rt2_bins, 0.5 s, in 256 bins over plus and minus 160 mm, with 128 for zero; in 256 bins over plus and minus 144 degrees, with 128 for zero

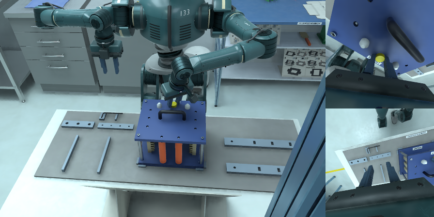R 335 -218 279, 0 0 -100, 0 100 0, 37. L 402 32 178, -25 -16 -95, 49 -87 2, 24. Base. Camera 1233 99 901, -74 -10 -67, -10 99 -4

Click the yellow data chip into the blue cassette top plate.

0 128 128 128 128 128 128 170 128 128 141 128 128 128 255 128 128 128
